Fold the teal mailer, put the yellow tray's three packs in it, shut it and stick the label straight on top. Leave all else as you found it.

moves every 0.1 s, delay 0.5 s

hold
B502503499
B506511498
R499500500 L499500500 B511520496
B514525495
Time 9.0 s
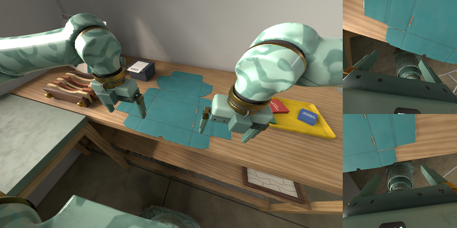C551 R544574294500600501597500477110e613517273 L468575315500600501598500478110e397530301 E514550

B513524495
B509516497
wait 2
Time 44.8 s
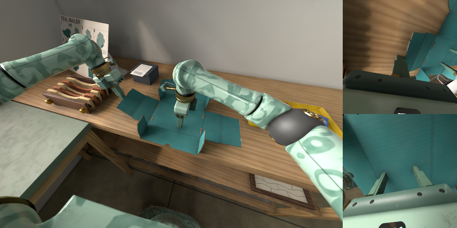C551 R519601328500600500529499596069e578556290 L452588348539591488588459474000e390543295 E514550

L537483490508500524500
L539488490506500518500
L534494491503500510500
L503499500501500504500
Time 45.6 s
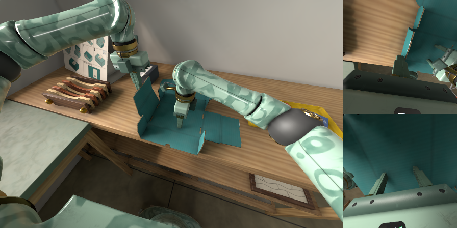C551 R519601328500600501529499596069e578556290 L478568341502600500596498472000e414524311 E514550

R500508500 L484490505500502500514
R501499500 L504490494500514500500
R502487499e502493501 L519496483500528500520
R510469495e511481502 L526500477500534500500
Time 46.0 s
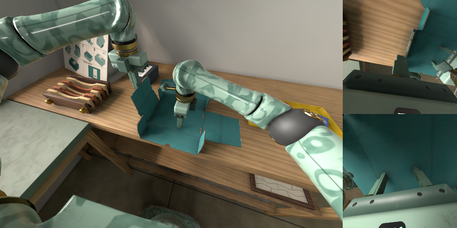C551 R519601328500600500529499596069e578556290 L467569344500600500596500472000e405527306 E514550

R518457489500500500503 L526500474500535500517
R522456482 L526502472499535500500
R522462474499500500509 L524506471498535500518
R520476462 L523508469498535499500
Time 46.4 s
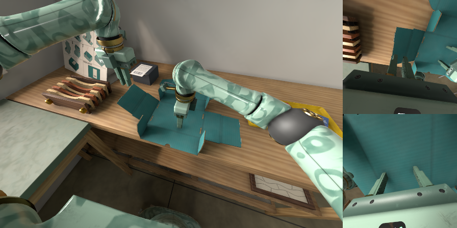C551 R519600327501600500529500596069e578555289 L464566343501600500591499459026e404526305 E514550

R517491452499501500509e531489488 L522509468498535499518
R515499447e529496487 L521510467497535499500
R514502449e525496487 L522511467497535499516
R509501468499500499500e514496492 L523515468497533499500
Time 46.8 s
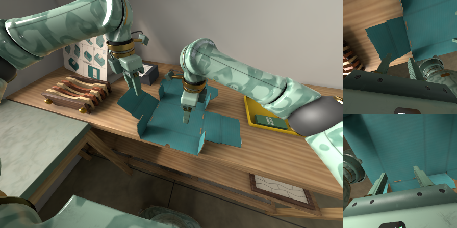C551 R526583322500600500529500596081e589542289 L475567332500600499558499419059e409528309 E514550

R503500487 L525521469498530500500
L525531476499520500500
L525539483499510500500e526536506
L518544490e517541500
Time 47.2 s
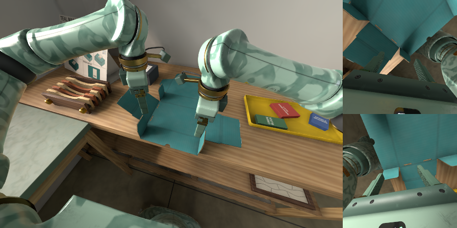C551 R533579303499600501529500596090e602538283 L484571319500600496510496401095e415533312 E514550

L510544494500500499503e508540495
R500500499 L504534497e501530494
L501522499e500520495
L500511500
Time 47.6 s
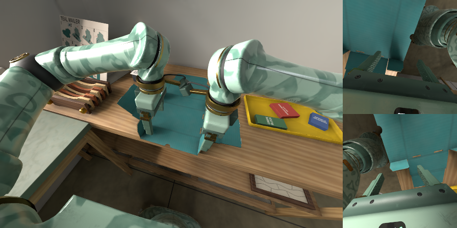C551 R534580298500600500529500596090e603538283 L495582308498600494473493404098e427544316 E514550

hold
hold
hold
R500515501 L500506500
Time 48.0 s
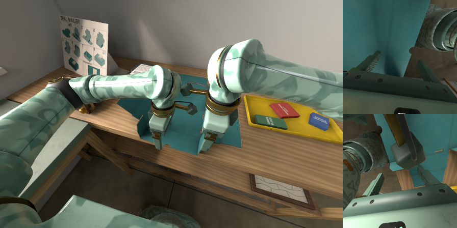C551 R534579297500600500529500596090e603538283 L500598306498600493472493404101e429557314 E514550

R499531501 L500508500
R500539502500499501500
R500534503 L499508499
R502513506e499515498
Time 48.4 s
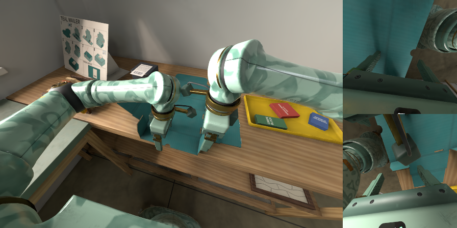C551 R534580297500600500530500596090e603538283 L500599306499600495472495404100e429558314 E514550

R503492511
R504481515
R505479516
R506481519
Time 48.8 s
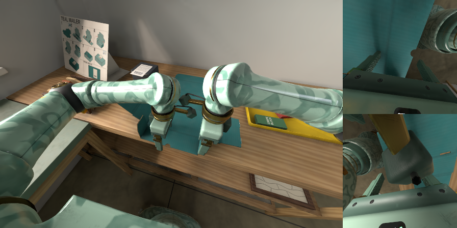C551 R534592298500600499529501596090e603550282 L500600306499600497472497404099e429558314 E514550

R507485522
R508489525
R508493528 L499507500495500502471
R509499530e495504502 L501508505
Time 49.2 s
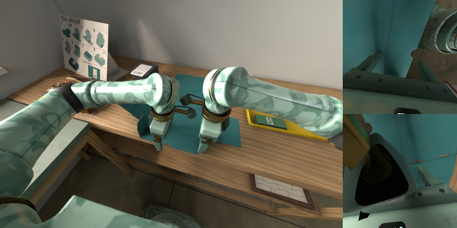C551 R536589302499600499529501596091e603546283 L500600306500600497472497404100e429558314 E514550

R509503529e494508502 L503508510495501501460
R506507519 L504507512495501501471
R503509509 L504507517497500501460
L504506515499500501490
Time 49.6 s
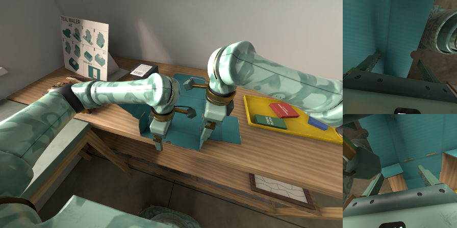C551 R538582311499600498528502596092e602542284 L500600307500600498472498404101e429558315 E514550

L503505511500500501490
L502505508501499500490
L502505505502498500490
hold
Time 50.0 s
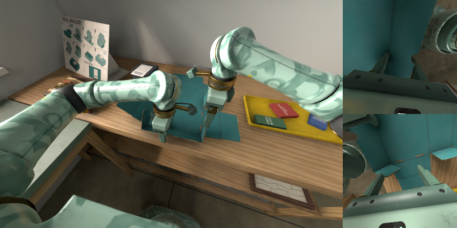C550 R540581319499600497529503596090e601543285 L501600311500600496472496404055e431559315 E514550

L501504503499498501490
L501504503498498501490
L501504502498498501490
hold
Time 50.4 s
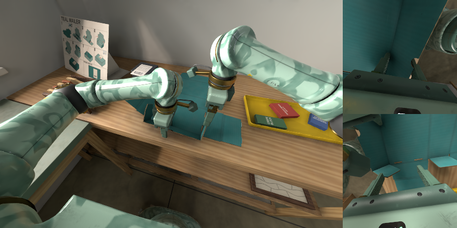C551 R541581320499600498529502596089e600543285 L502600314501600500470500404051e431559315 E514550

hold
R503508507 L501505503
R506508515 L502505504
R507509519 L502505505497499501490
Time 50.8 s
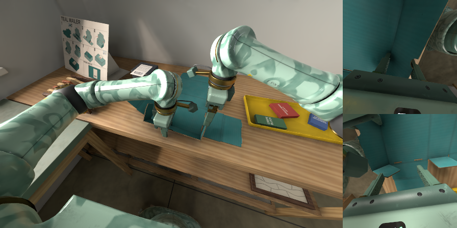C551 R541581320499600498529502596089e600543285 L502600315501600502471503404049e431559315 E514550

R507510518 L502505505497499501490
R507510517 L502504505497499501490
R506509515 L502502504498499500466
R499499499500500500500 L500500500500500500500
hold
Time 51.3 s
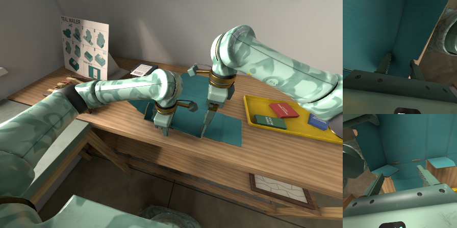C551 R542581323499600498529502596090e599543285 L502600316501600503471503404041e431559315 E514550

L498500497
hold
R501501500
hold
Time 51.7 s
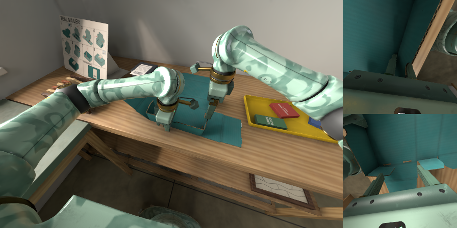C551 R544584329499600498529502596090e598544285 L503600317501600501471501404003e432559314 E514550

L500500500
R501501503501500500500 L501501504
R504503507502500499500 L503502508498499501500
R504503506502500499500 L503502507
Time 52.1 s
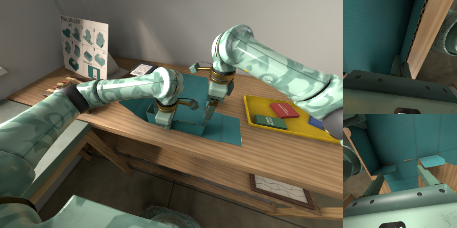C551 R543582327499600498529503596090e598543285 L503600317500600502471502404003e431559314 E514550

R502502503
hold
hold
R505493517 L499506499
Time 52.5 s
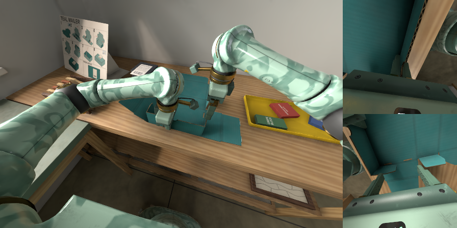C551 R544582328499600499529502596090e598544285 L503600318500600501471501404003e432559315 E514550

R510486535 L499509499
R513489547
R514499548501500500500
R512514538
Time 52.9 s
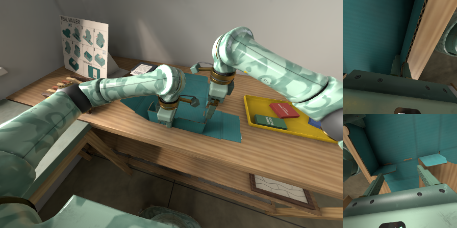C551 R545583329500600500529500596090e598545285 L504600319500600500472500404003e433559315 E514550

R508527525
R504538512e490527500
R500540502
R498520494
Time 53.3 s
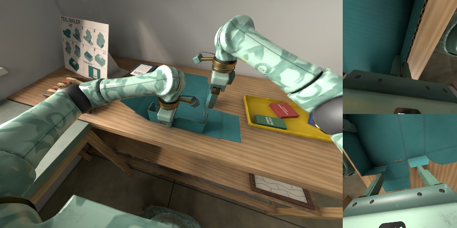C551 R549579344500600499529501596090e588542289 L504600320500600501472501404003e433559315 E514550

R497495490
R496481487
R495479485500500500497
R494482481499499501500
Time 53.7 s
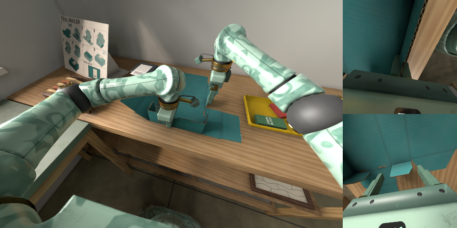C551 R552591353500600499529501596090e583551290 L504600320500600501472501404003e433558315 E514550

R493485478497499501490 L500510500
R492489476495500501500
R492493477494500502491
R492499477493500502500
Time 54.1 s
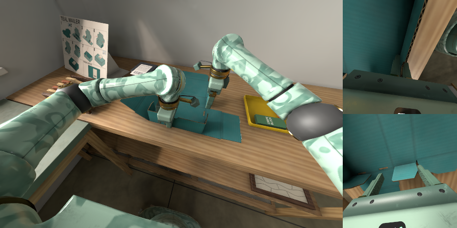C551 R551589348500600501529499596092e588549288 L504600319500600501472501404003e433559315 E514550

R492503476494500502500
R492508475495500501500
R493513476497500501500 L500509501
R495515485501500499500 L500506501
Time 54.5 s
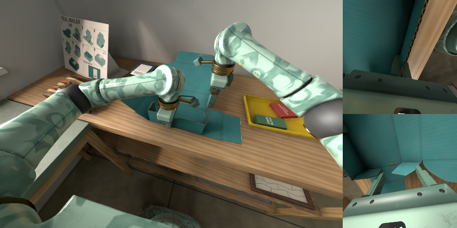C551 R548582340500600500529500596075e594545287 L504600319500600500471501404003e433559315 E514550

R499515495504500499500 L500502501
R500512500502500499500e500513498
hold
hold
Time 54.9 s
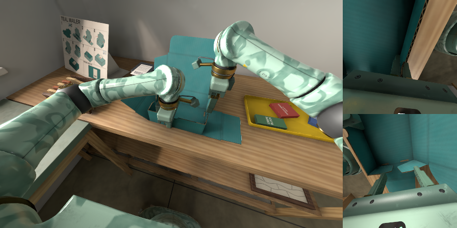C551 R545582330498600496529505596073e598544286 L504600320500600500471501404003e433559315 E514550

hold
hold
L500501501499499501515
hold
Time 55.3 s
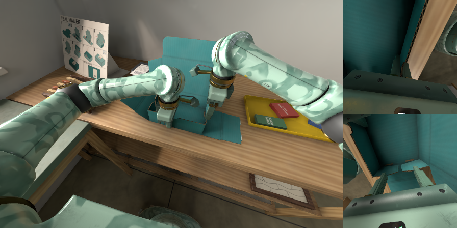C551 R544584327500600502529498596072e599547285 L504600319500600500471500404003e433559315 E514550

hold
hold
L499491502
L497472502
L492457502e494466506
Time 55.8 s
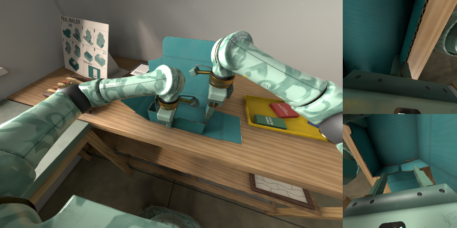C551 R544584327500600502529498596072e599547285 L504600319500600500472500404018e433559315 E514550

L486452504e488463504
L477459513500492500495e480466499
L467474524500479501500e470475494
L461486531499470501493e466484491
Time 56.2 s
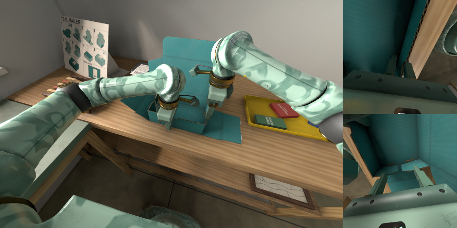C551 R544584327500600502529498596072e599547285 L504597319500600500472499404018e432554316 E514550

L459491533499466500500
L459490533500466500500
L459489533500466501500
L460491532500465501491
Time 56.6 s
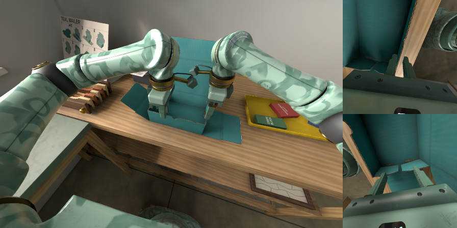C551 R544584327500600502529498596072e599547285 L496579323500600500480500402013e424541316 E514550

L462494530500465501500
L465497528500465501500
L469500525500465501500
L470502523500465501500
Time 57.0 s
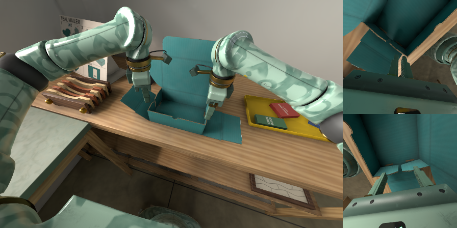C551 R544584327500600502529498596072e599546285 L478574336500600499529499404009e411534311 E514550

L471503521501465501500
L478503517501472500500
L490502509500486500500
L498501503
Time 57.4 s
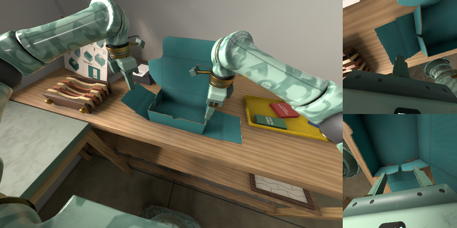C551 R544584327500600502529498596072e599547285 L462572348500600499573499432000e404531306 E514550

hold
hold
hold
L501501501
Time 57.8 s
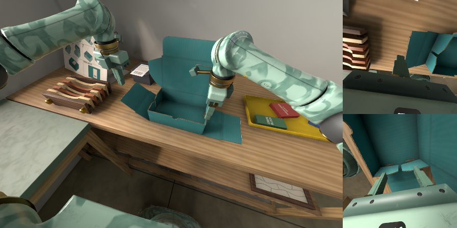C551 R544584327500600502529498596072e599546285 L451572355500600499595500470000e401530304 E514550

L502501501
hold
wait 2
L501515500e499512500
L502529499501499500500
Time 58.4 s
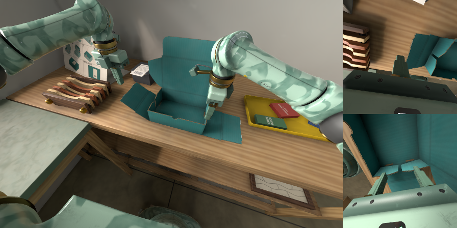C551 R544584327500600502529498596072e599547285 L451572355500600499596500471000e401530304 E514550

L504531499
L507522498500500500514
L516500496
L525478493500500500514
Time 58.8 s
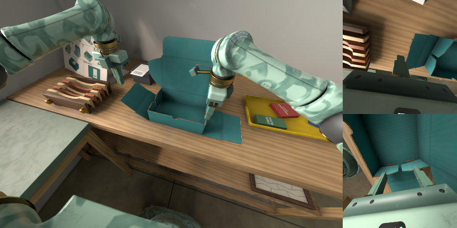C551 R544584327500600502529498596072e599547285 L451575355500600499596500470000e401532305 E514550

L532471491
L533477491500500500515
L529482492
L525486493500500500514
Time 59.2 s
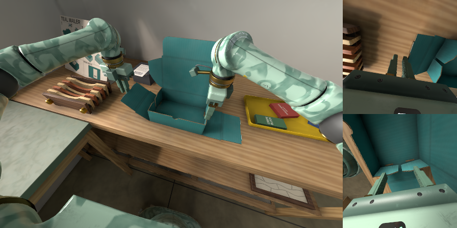C551 R544584327500600502529498596072e599547285 L454583354500600500596500471012e402536305 E514550

R502510501 L525489493
L525493493499500500513
L526498493
L526502494501500499500
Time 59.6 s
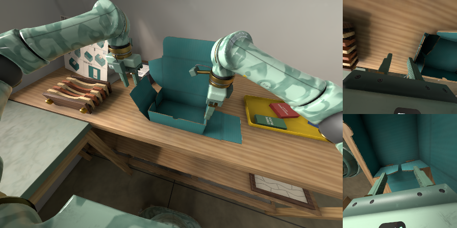C551 R544584327500600501529499596072e599547285 L467572350500600501596501471042e409529309 E514550

L524506498508500497500
L522511502515500495500
L520517504518500494500
L518521505518500494500
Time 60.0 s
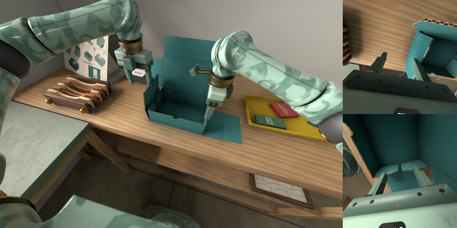C551 R544584327500600501528499596072e599547285 L477569347499600500596501471068e415526312 E514550

L514523507518500494500
L509522508519500494497
L505519509519500494500
L502517510518500494494
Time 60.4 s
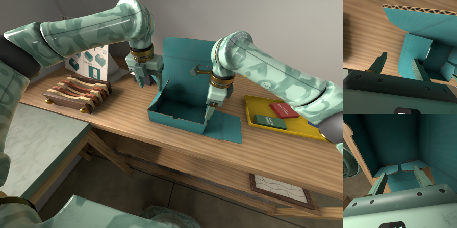C551 R544584327500600501529499596072e599547285 L487573346505598518596501471068e417530313 E514550

L501518506511500496500
L501520503504500499492
L502522501
L502523501500500501494
